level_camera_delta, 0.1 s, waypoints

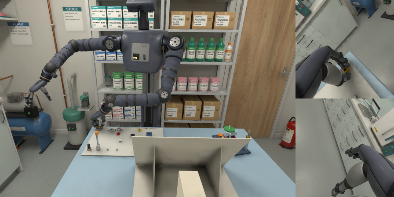R -676 430 1024, 0 100 0, -70 0 -71, 96, tips 15 -12 123, 21 106 124, 4 106 125, -13 107 122, -28 104 102. L -308 590 996, 0 100 0, 96 0 -27, 13, tips 15 -33 124, 24 -60 125, 7 -61 125, -10 -40 63, -21 -39 57. Base. Camera 615, 0 37 93, 100 -1 0

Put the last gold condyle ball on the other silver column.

R500500500499500500500t500500500 L500485500500500500487t501489497i499505499m500504498r500500498l501500498 B500500500
